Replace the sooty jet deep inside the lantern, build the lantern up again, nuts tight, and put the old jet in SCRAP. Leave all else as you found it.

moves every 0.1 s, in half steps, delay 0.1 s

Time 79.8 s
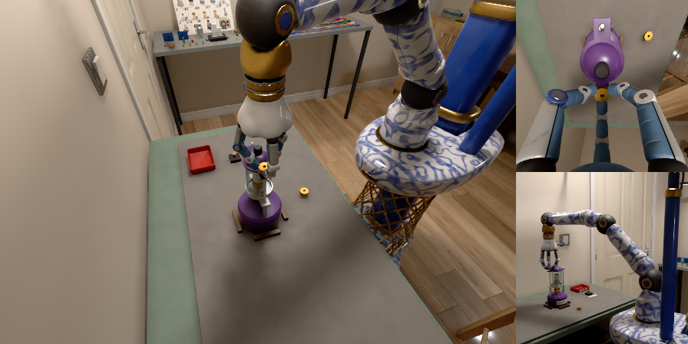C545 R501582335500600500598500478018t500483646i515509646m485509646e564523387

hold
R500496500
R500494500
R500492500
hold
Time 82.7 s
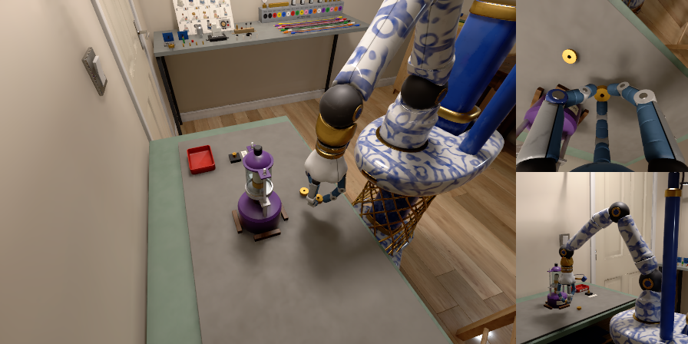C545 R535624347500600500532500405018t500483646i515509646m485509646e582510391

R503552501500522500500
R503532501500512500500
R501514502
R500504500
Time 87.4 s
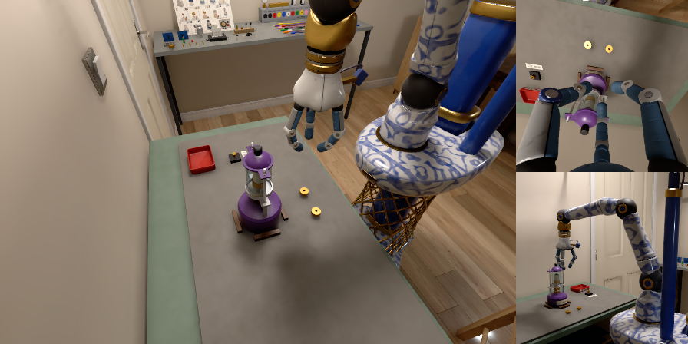C545 R521574348500600500491500400034t500475647i521512647m478513647e587506396

R409474495500516500500
R407492492500514500500
R419508490500512500500
R440520490500510500500
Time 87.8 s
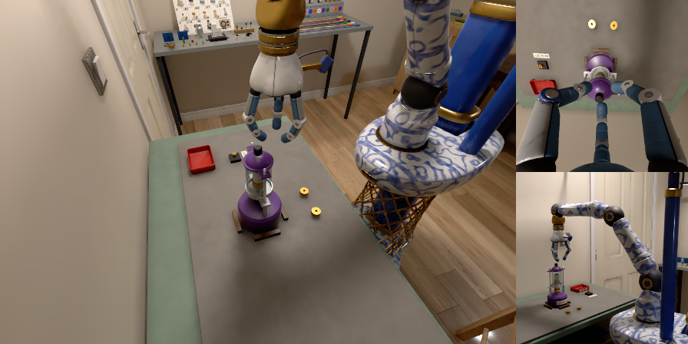C545 R502571346501600500481500402034t500475647i521512647m478513647e571517389

R467532493
R485536497501502502500
R496532500
R500524500
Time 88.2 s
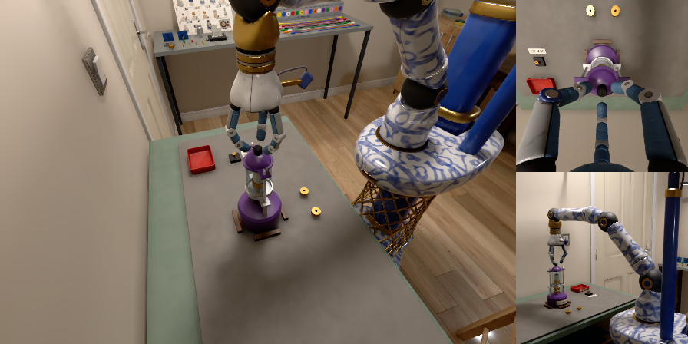C545 R498578345500600500478500402034t500475647i521512647m478513647e567520387

R501514502
R500504500
hold
hold
Rt500503500i497498500m503498500
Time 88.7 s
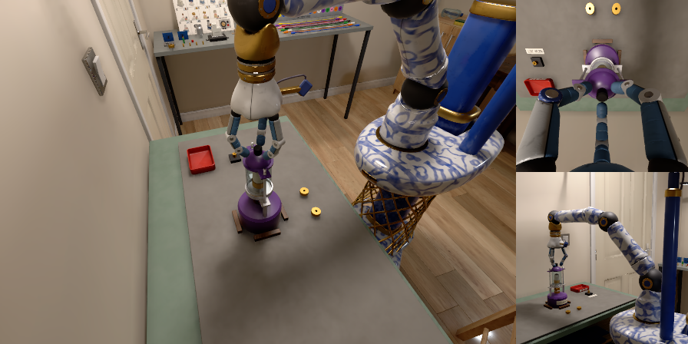C545 R498580345500600500478500402034t500475647i521512647m478513647e568520388

Rt500505500i495497500m505497500
Rt500505500m505497500
Rt500505500i495497500m506497500
Rt500505500i495497500m506497500
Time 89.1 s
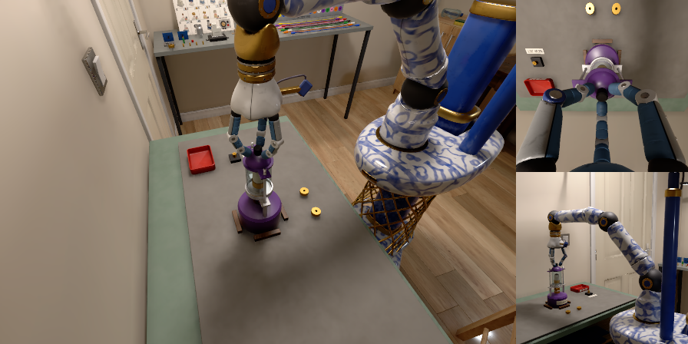C545 R498580345500600500478500402022t500480647i516509647m483510647e568520388

Rt500505500i495497499m506497499
Rt500505500i495497499m506497499
Rt500501500i498499499m502499499
Rt500506497i491495495m509494495
Rt500512493i483490489m517490489
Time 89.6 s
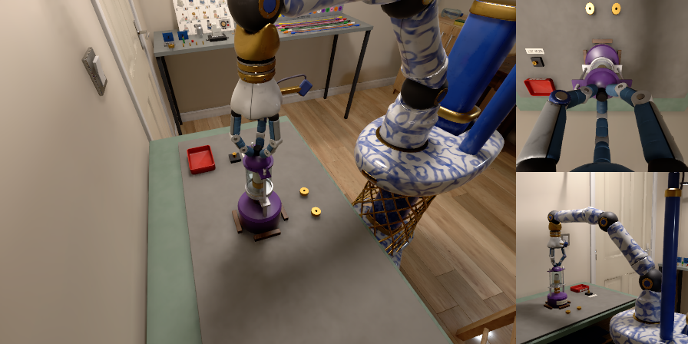C545 R498580345500600500478500402015t500484647i513507647m487508647e568520388

Rt500517490i478488485m523487484
Rt500516491i479488486m522488485
Rm521488486
hold
